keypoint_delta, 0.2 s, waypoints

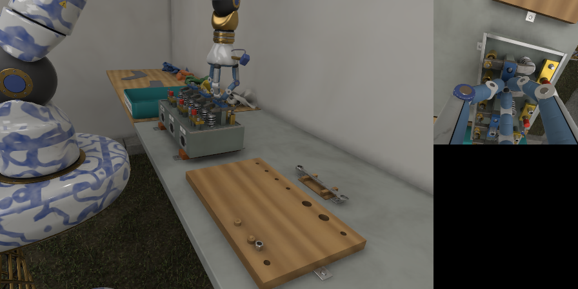R 19 196 795, -1 100 0, -99 -1 -15, 8, tips 0 -11 146, 11 5 146, -11 7 146. Base. Camera 354, 2 41 91, 100 -4 0

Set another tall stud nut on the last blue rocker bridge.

R500499500487500481513501516t499508496i488495493m512494493 B500500500
